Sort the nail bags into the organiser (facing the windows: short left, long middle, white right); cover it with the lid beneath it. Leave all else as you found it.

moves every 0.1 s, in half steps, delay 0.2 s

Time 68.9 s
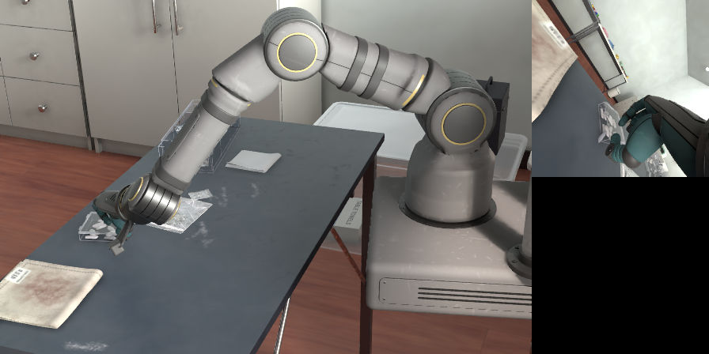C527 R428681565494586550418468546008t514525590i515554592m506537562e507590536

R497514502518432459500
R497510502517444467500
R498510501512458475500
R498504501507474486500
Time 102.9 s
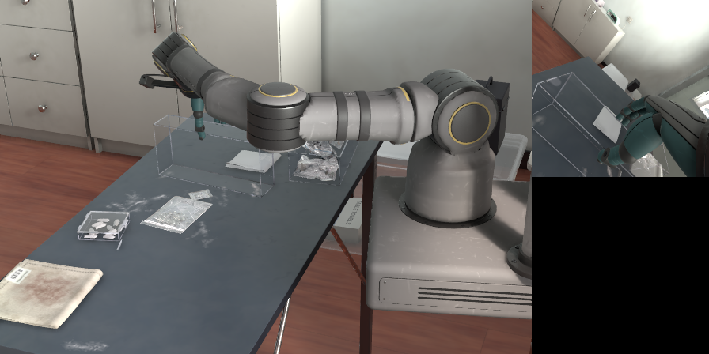C527 R468660625503600506547493588049t513508605i518570605m503570605e500618532

Rt502531493i499478496m500487497
hold
hold
hold
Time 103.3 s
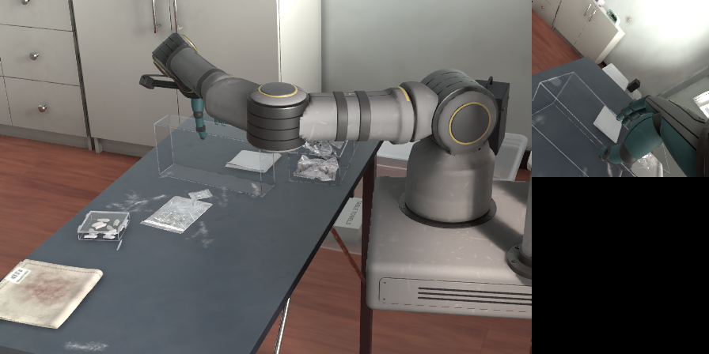C527 R468660625503600506547493588048t513509605i517569605m503570605e500618532

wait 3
R500490500497500502500
R501478502492500503500
R501460502489500505500
R505448504486502507500
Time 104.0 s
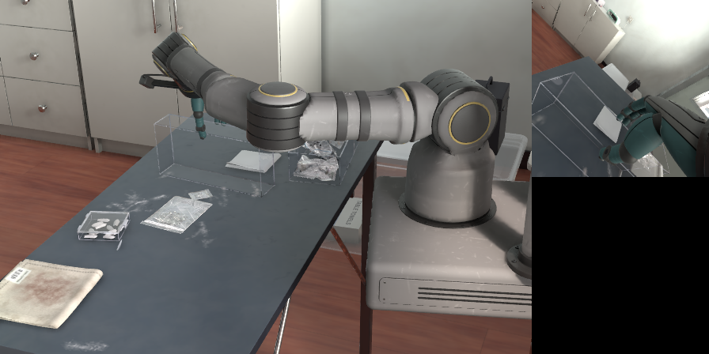C527 R468659625503600505547495588048t513509605i517569605m503569605e500617532

R513442506482506512500
R526446507478512517500
R541460511474520519500
R552476514473528520500
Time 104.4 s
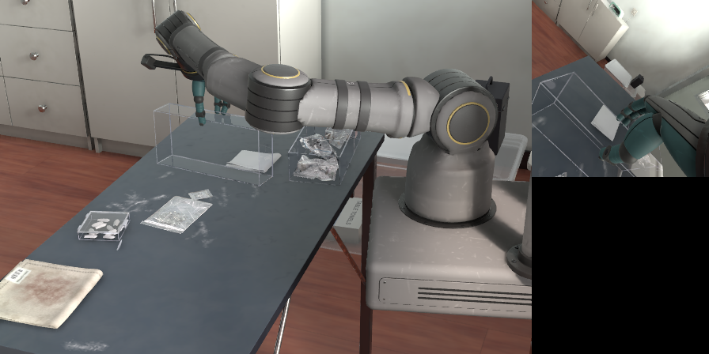C527 R469651625497600496549505587048t513509605i517569605m503569605e500610536

R560490515473534520500e507472536
R566498516474536522500
R571500518474536522500
R570500516473536525500
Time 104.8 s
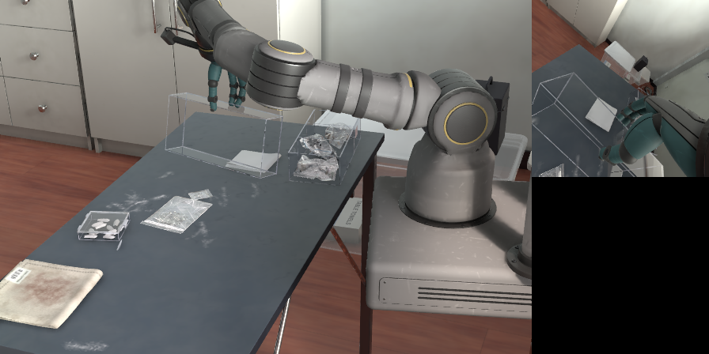C527 R478649627485597483561522576048t513509605i517569605m503569605e501604541

R570502516474538527500
R570502516477538527500
R570502516477538527500
R572502515480536528500
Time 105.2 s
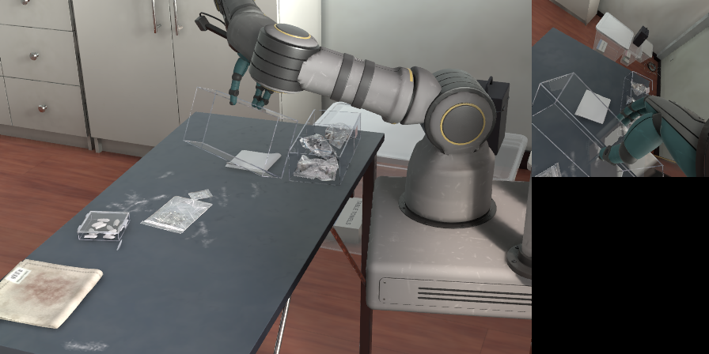C527 R489649629465590475571543556048t513509605i517569605m503569605e503599547

R572500515481536529500e518474534
R571500513482536531500
R571496513485538532500
R571494513486538533500
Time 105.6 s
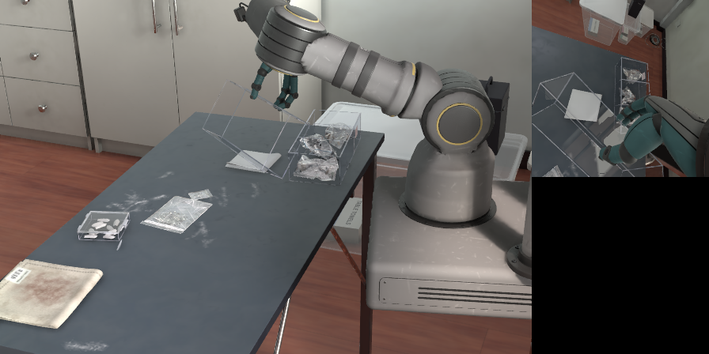C527 R498649631449582474572557539048t513509605i517569605m503569605e506594552

R571492513488538532500
R570490511489536534500
R569490510492536534500
R569492510493536533500e528474532
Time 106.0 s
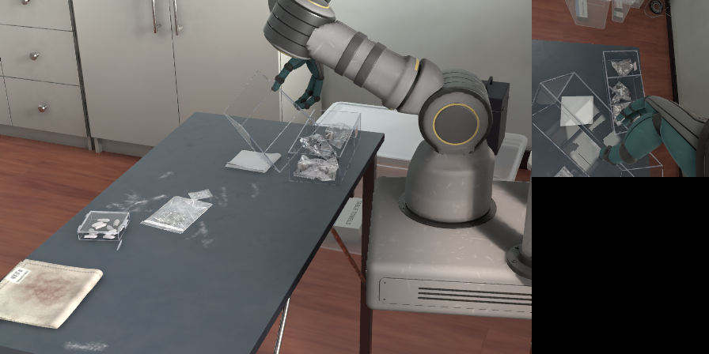C527 R509648634431570481567571520048t513509605i517569605m503569605e510589557

R569496510494538535500t501531492m501488498e528478532
R569500510496538534500
R569504510499538534500
R569510510500536536500
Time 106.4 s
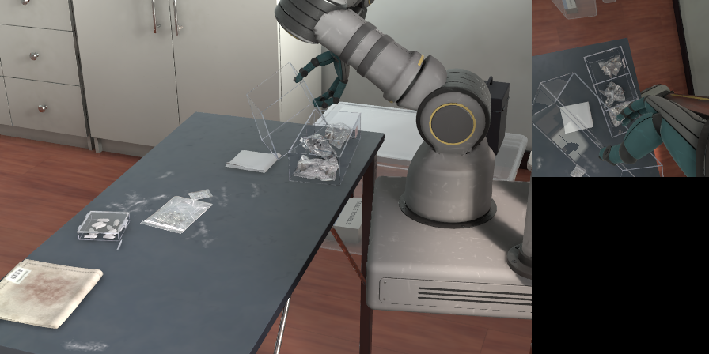C527 R519646636417555494555583506048t513509604i517569605m503570605e515585562

R568514508501536535500
R565520508503536534500
R560522508505534533500e530494538
R552526506507530529500
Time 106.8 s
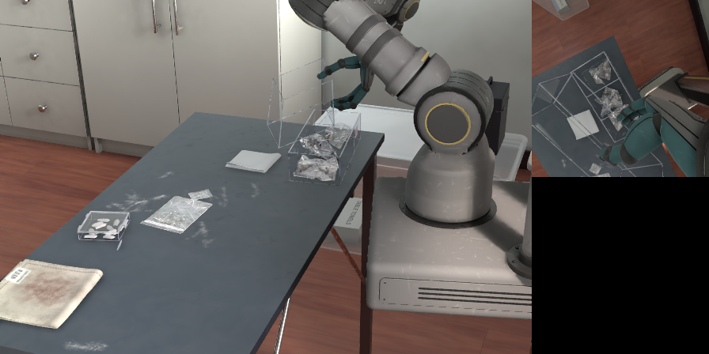C527 R530648638408537514536593496048t512509604i517569605m504570605e520582568

R539532505509522525500
R528538503512516521500
R517538501514510517500
R510534501512504511500
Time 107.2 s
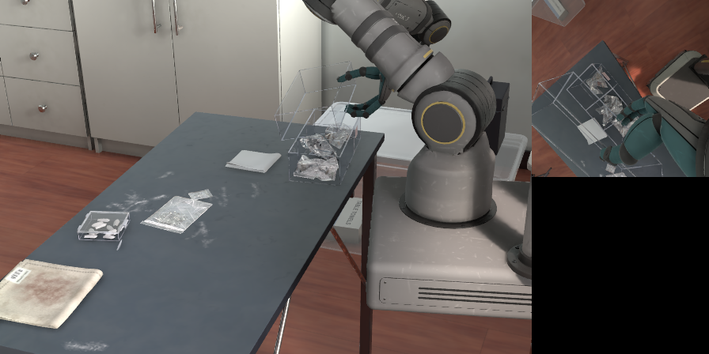C527 R536652639406524525524597496048t512509604i517569605m504570605e524582573

R504524499509502506500
hold
hold
hold
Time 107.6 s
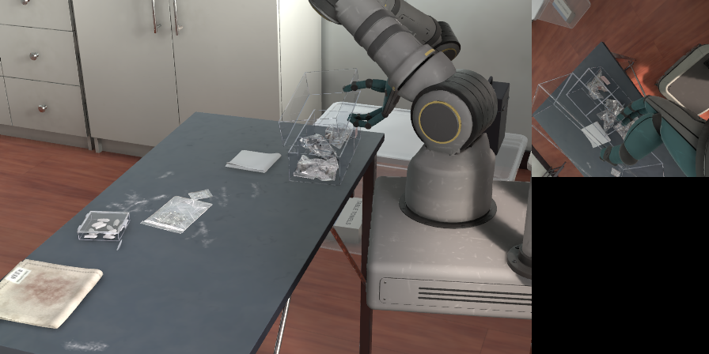C527 R537656639406518529519598501048t512509604i517569605m504570605e526583576

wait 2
R498498501501500502500
R498504501
R499512503
R499520503498502501500
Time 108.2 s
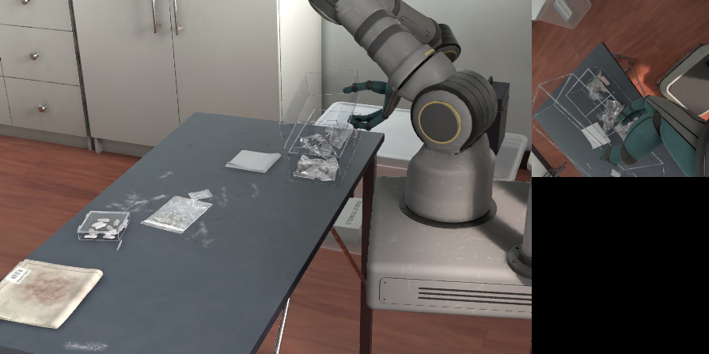C527 R537657639406517529519598502048t512509604i517569605m504570605e526583577

R501522504497502499500t503531493i500479496
R499520503
R498518501
R498516501
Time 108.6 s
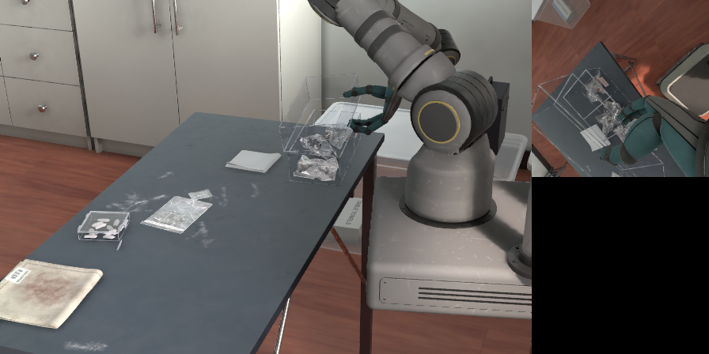C527 R537660640406518529519598500048t512509604i517569605m504570605e526585578

R500514500
R501512502
R506508506
R511504509
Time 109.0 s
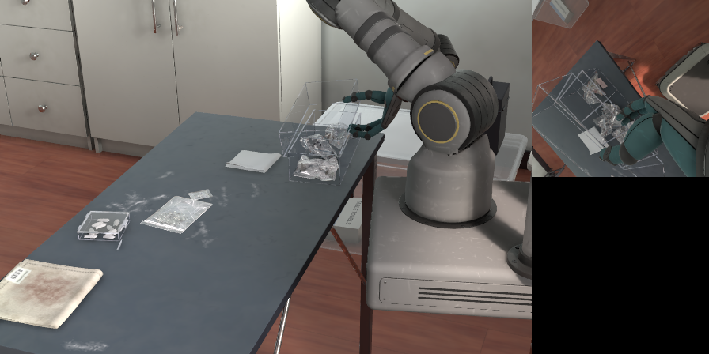C527 R537663640406518529519598500048t512509604i517569605m504570605e526586579

R514502510
R513500508
R509502506
R503502505497500502500
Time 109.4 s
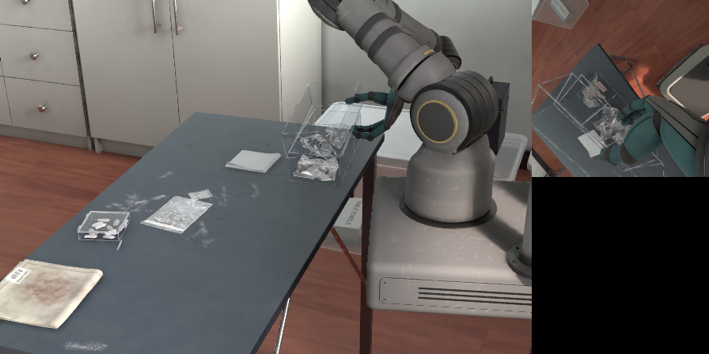C527 R539663641406518529519598500048t512509604i517569605m504570605e527587581

R501506504494500502500t503531492i500478495m500485497e499512510
R499506503491500504500
R501508502489500502500
R501506502491500504500
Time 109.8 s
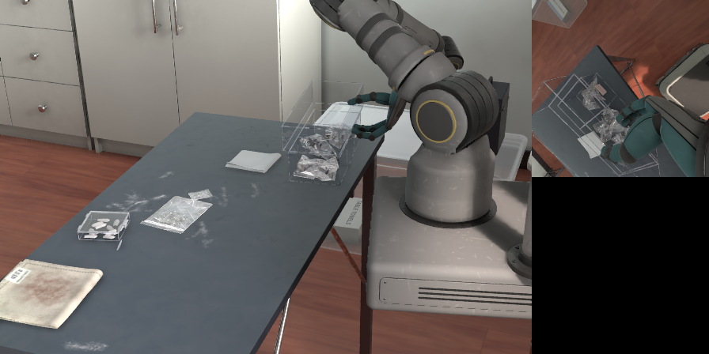C527 R540664642406518529518598497044t512511604i518567605m504569606e527589583

hold
hold
hold
hold
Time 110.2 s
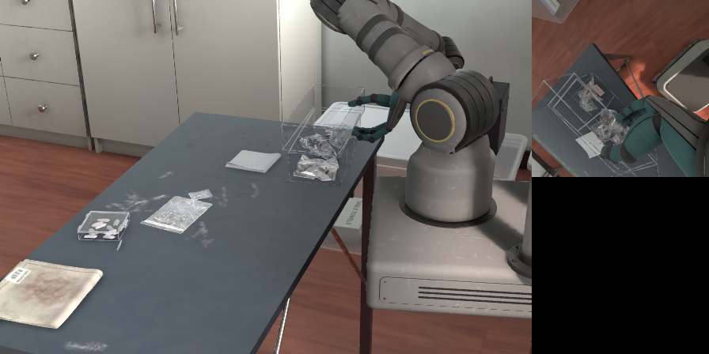C527 R540665642406518528517598494044t512511604i518567605m504569606e528590584

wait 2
R497496499502500499500
R496492498502498499500
R495490496502496496500
R497488495503496493500
R496488493504496492500
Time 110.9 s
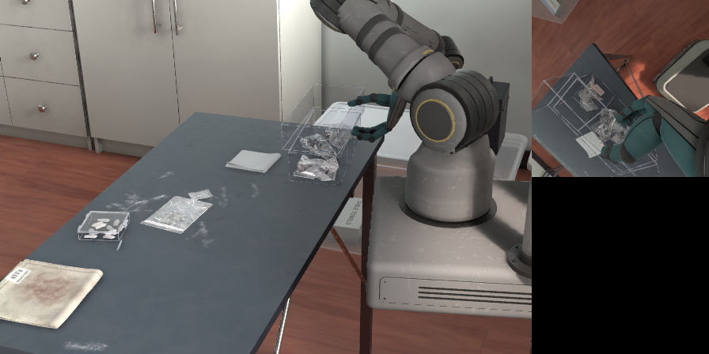C527 R540664642406519527518598494044t512511604i518567605m504569606e528589584

R493488493504496492500
R494490494504496492500
R495492496
hold
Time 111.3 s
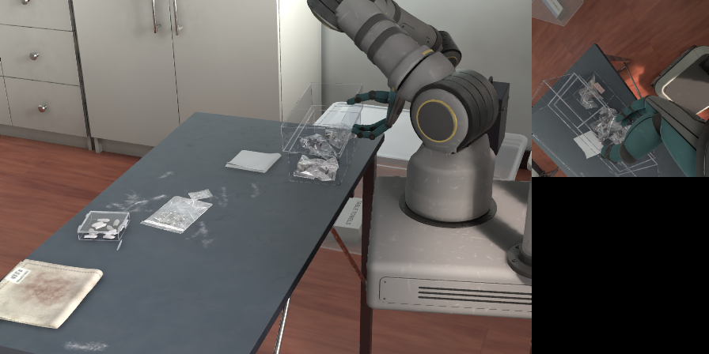C527 R539663641406522526522597497044t512511604i518567605m504569606e526588581

R499496498502498499500
hold
hold
hold
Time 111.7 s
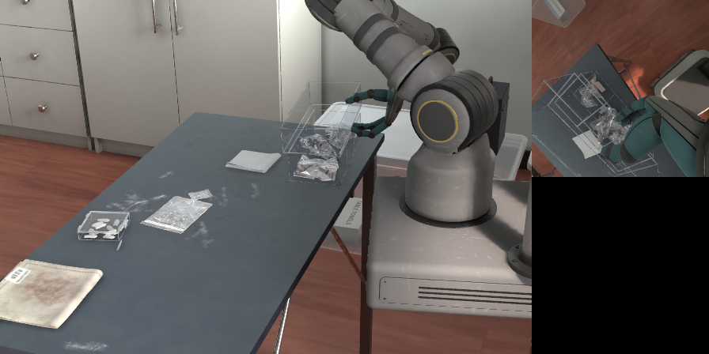C527 R539662641406524525524597498044t512511604i518567605m504569606e526587580

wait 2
R499502498
R499506498
R499508498
R502508499498502501500
R503506501
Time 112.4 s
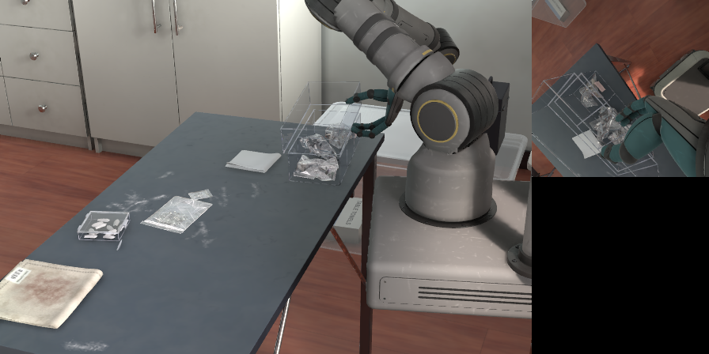C527 R539663641406524525524597498044t512511604i518567605m504569606e526588580

R504504502
R504502502
R505502504
R504502502498500501500
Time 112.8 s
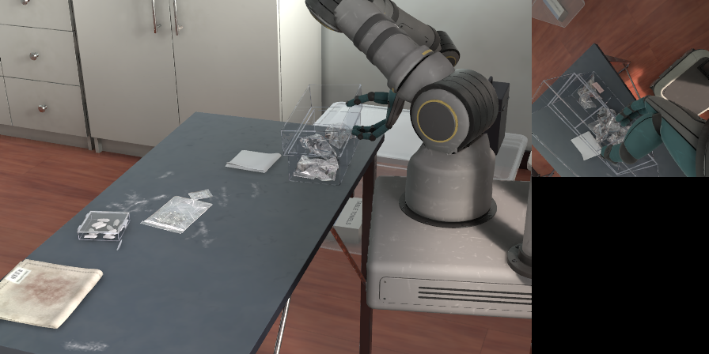C527 R539664641406524526524597497044t512511604i518567605m504569606e526588581

R502504503497500502500
R501506502495500503500
hold
R500504500
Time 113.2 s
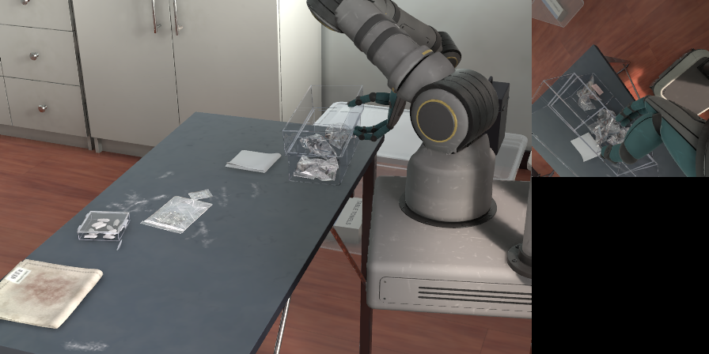C527 R540665641406523525523597496044t512511604i518567605m504569606e527589582

R500502500498500501500
hold
hold
hold
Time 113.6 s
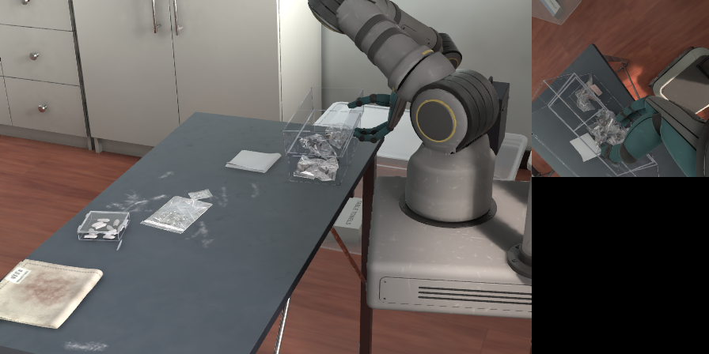C527 R540665641406523525523597494044t512511604i518567605m504569606e527589583

R497498499
hold
R498500501
R500504500501498502500
R500508500502498503500
R500510500
R500512500502500503500
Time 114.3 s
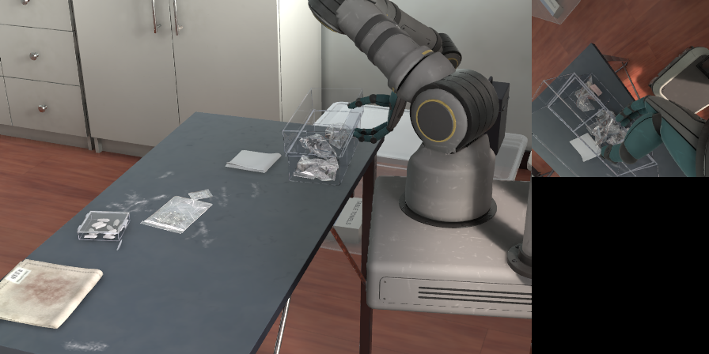C527 R540666642406523525522597495044t512511604i518567605m504569606e527590584

R502516499501500504500
R502518499502500506500
R502520499502500506500e504520514
R500522500502500506500
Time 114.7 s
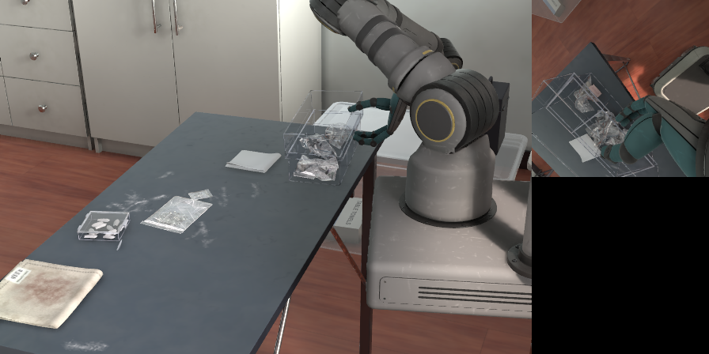C527 R540668641405521524521598495044t512511604i518567605m504569606e528591585

R500526500
R500526500502500503500
R501528497t504531492m500485496
R501522497501500502500
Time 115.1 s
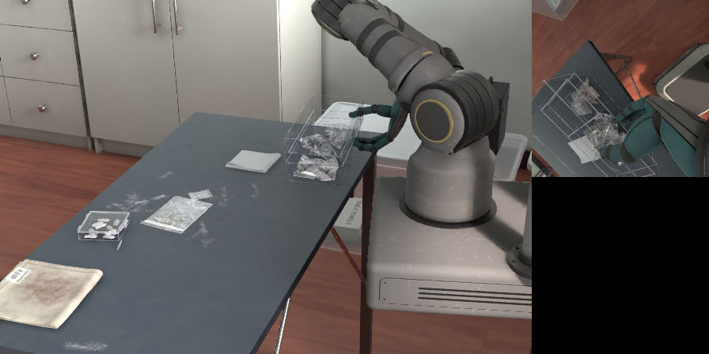C527 R540671641405518524518598496044t512511604i518567605m504569606e529594587

R499514498
R500506500
hold
hold
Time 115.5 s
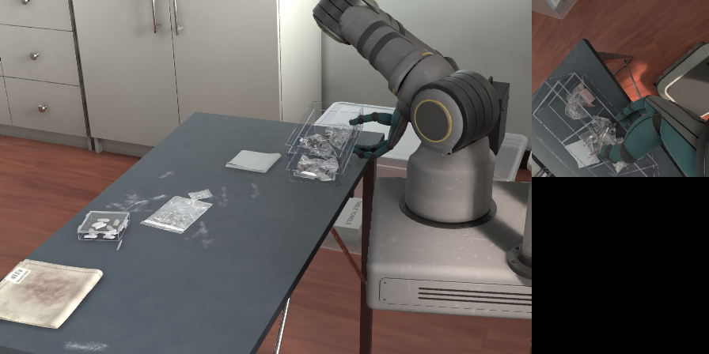C527 R541675641405517524517598497044t513511604i518567605m504569606e529596588

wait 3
Rt502522496i499485498m500489498
Rt501507500i500496500m500497500
Rt500499500i500501500m500501500
Rt500498500i500501500m500501500
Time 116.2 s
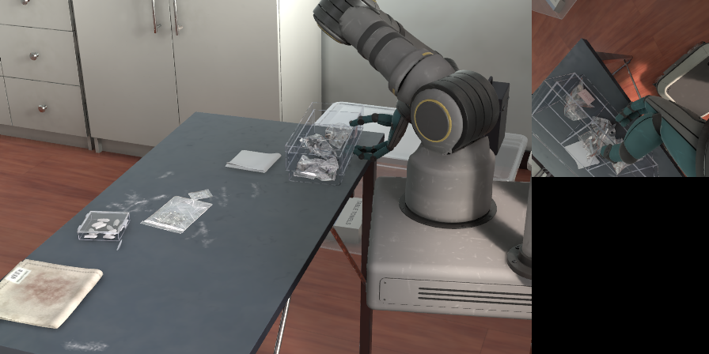C527 R541675641405517524517598497044t513511604i517567605m504569606e529596589

Rt500498500i500502500m500502500
Rt500496500i500503500m500503500
Rt500492500i500507500m500507500
Rt500494500i500505500m500504499
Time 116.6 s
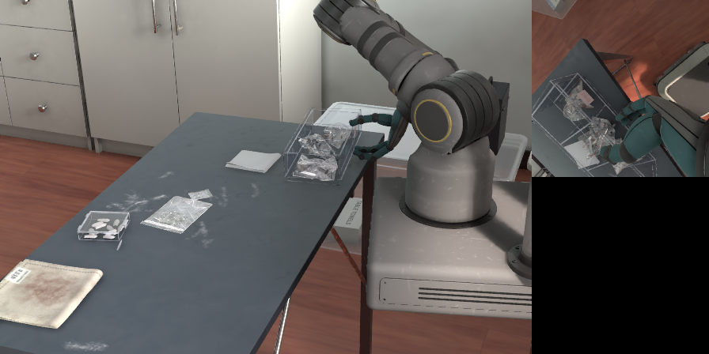C527 R541675641405517524517599497048t513510605i518569606m504571606e529596589

Rm500501499
Rt500499500
hold
Rt500501500
R502500499
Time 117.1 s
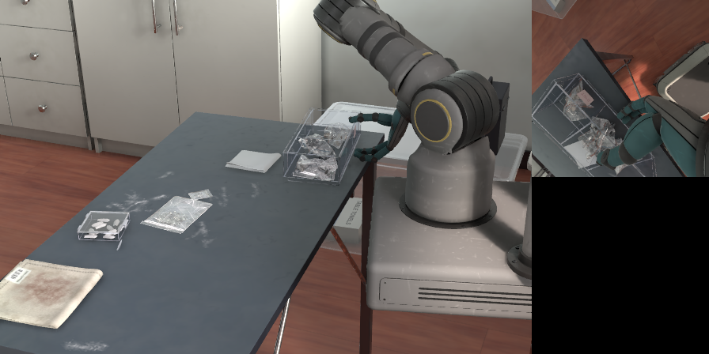C527 R541675641405517524517599497059t513504605i518575606m504575605e529596589

R509500496
R522496493
R534482490498502497500
R542462487497504492500
R544430487495504484500e493464476
R542406487492504477500e479452457
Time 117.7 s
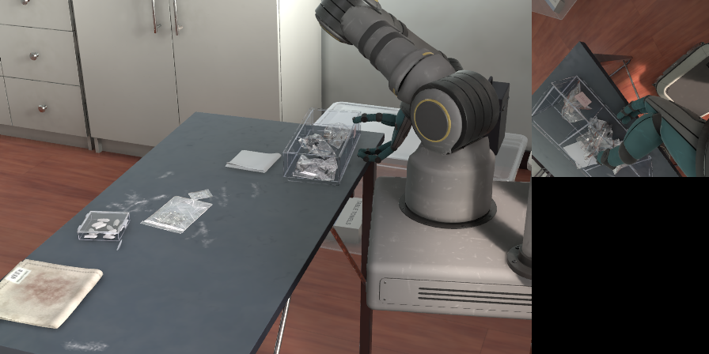C527 R545673640405519525518598496058t513504605i518575606m504575605e531595589

R534386490490504466500e468450440
R523380492488504460500e462452432
R514392496490502463500e464464438
R508414497490500471500e472478454
